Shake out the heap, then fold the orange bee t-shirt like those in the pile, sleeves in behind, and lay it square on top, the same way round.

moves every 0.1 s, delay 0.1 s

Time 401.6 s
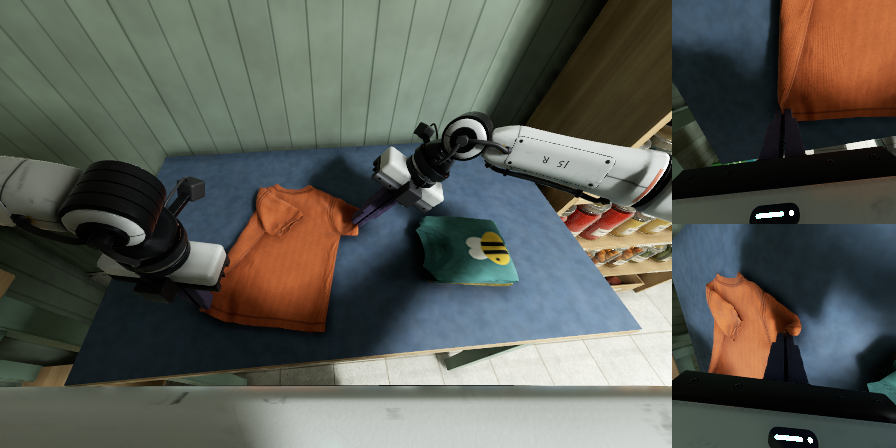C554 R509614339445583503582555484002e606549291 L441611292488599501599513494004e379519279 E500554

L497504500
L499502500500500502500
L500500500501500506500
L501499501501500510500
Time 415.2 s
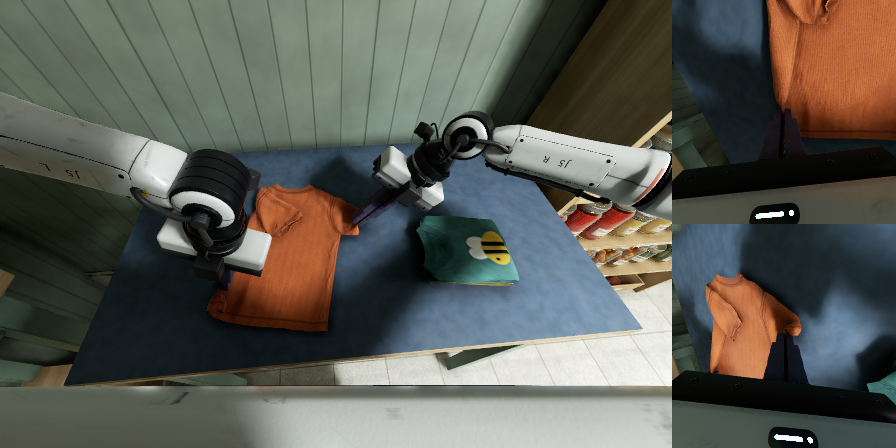C554 R509613339445583503582555484002e606549291 L447610301469595503594531489004e399516295 E500554

hold
hold
L499501501500501503500
L499502501501501506500
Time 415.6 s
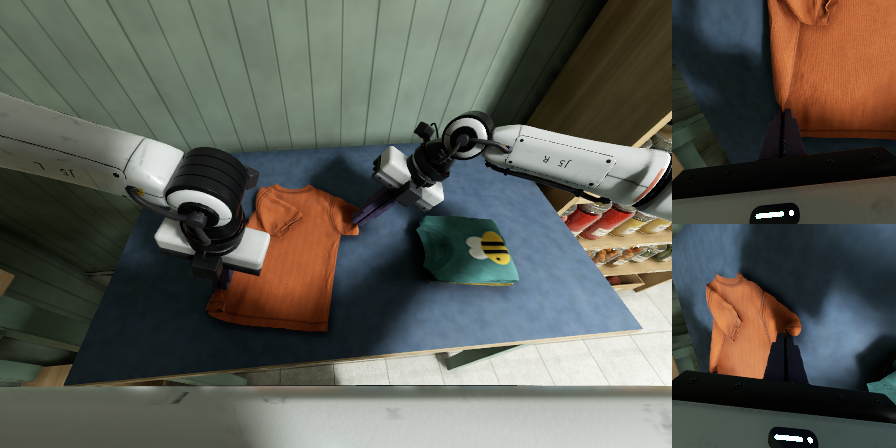C554 R509613339445583503582555484002e606549291 L447610301469595503594531489004e399516295 E500554

L499503500501500509500
L499504500501500512500
L499504500502501513500
L500503500502501512500e534502513
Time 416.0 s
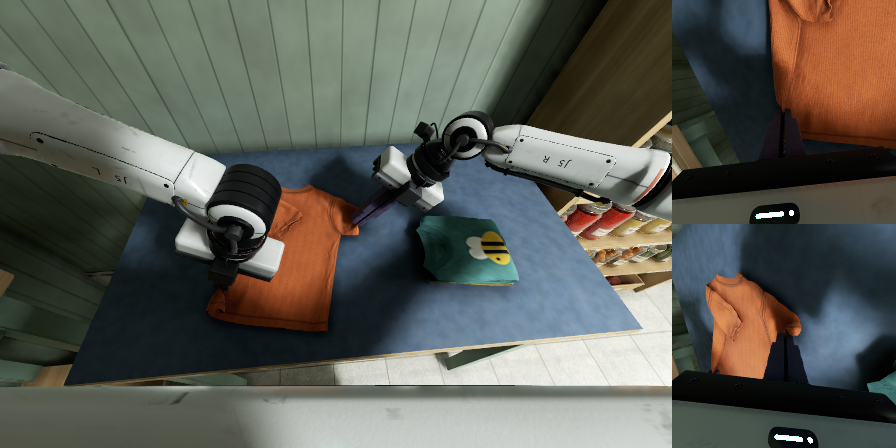C554 R509613339445583503582555484002e606549291 L446611301455589505588545489004e408516301 E500554

L501501500501500511500
L502499500501500510500
L504499499501500509500
L505499499501500509500
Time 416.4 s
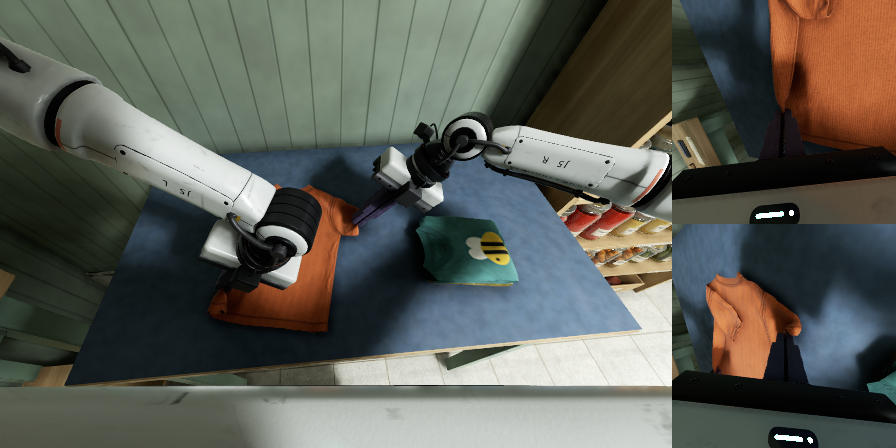C554 R509614339445583503582555484002e606549291 L447612301441580507580559490004e422518305 E500554

L506499499501500508500
L507499499501500507500
L507500499501500505500
L507501499501500504500
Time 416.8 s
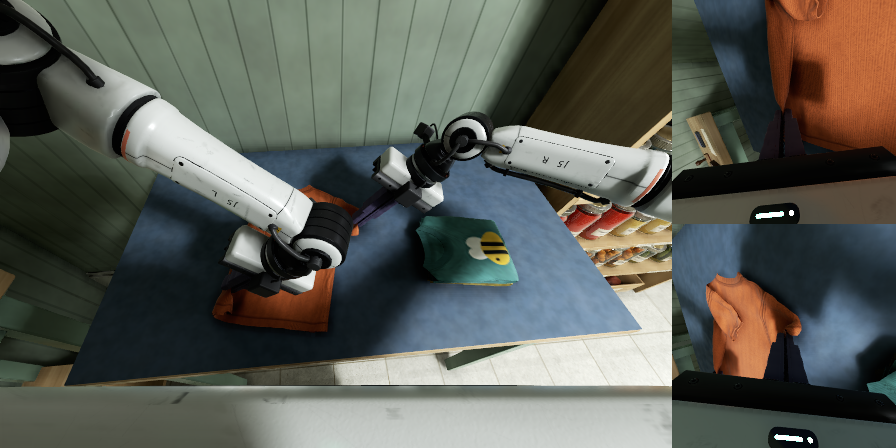C554 R509614339445583503582555484002e606549291 L450611300432573508572568491004e433521307 E500554

L507501499
L506500499500500502500
L506500499500500502500
L507502499
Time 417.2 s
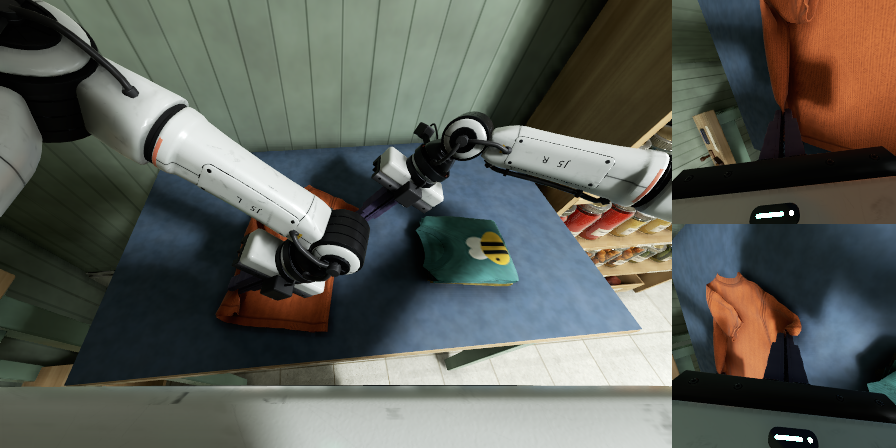C554 R509614339445583503582555484002e606549291 L453612300429570508570571491004e439523308 E500554

L507503500
L506503500
L506503499
L506503499
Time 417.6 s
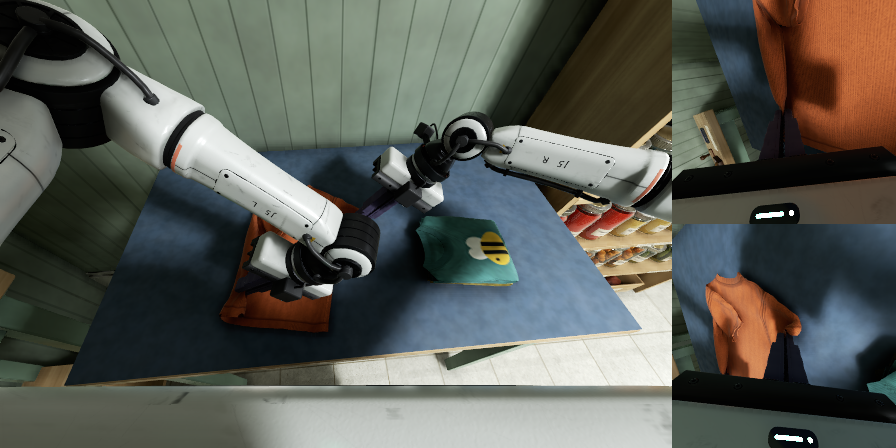C554 R509614339445583503582555484002e606549291 L456613300429570508569572491004e442524308 E500554

L505503499
L503502500
L502501500
hold
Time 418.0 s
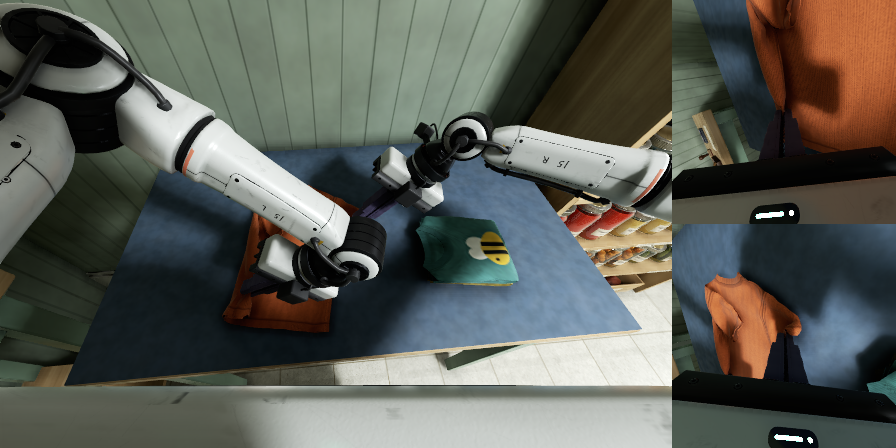C554 R509614339445583503582555484002e606549291 L457614300429570508569572491004e444526308 E500554

L500500500500500501500
hold
hold
L499499500500500500510
